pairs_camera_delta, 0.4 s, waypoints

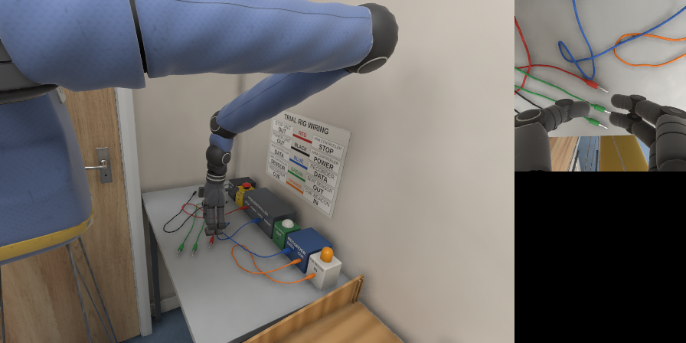R -162 191 914, -17 92 36, 39 40 -83, 29, tips 0 -27 158, 15 25 160, -15 25 160. Base. Camera 612, 9 -92 -37

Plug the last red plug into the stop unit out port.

position x=+3 y=+3 z=-3 rotation rx=+6.0 ry=-35.6 rz=-17.0 grip=-4 thumb thumb_x=+0 thumb_y=+2 thumb_z=+0 index index_x=+0 index_y=-2 index_z=-1 middle middle_x=+0 middle_y=-2 middle_z=-1 | base forward=+0 left=+0 turn_left=+0.0
